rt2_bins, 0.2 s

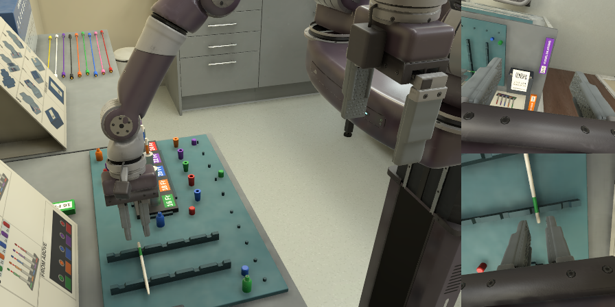R 528 -33 57, -1 17 -99, 100 0 -1, 24. L 269 276 406, 0 1 -100, 0 100 1, 94. Base. Camera 556 636 644, -26 -80 -54, -95 30 1

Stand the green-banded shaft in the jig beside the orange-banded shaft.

0 128 128 124 128 128 128 191 128 128 128 128 128 128 0 128 128 128
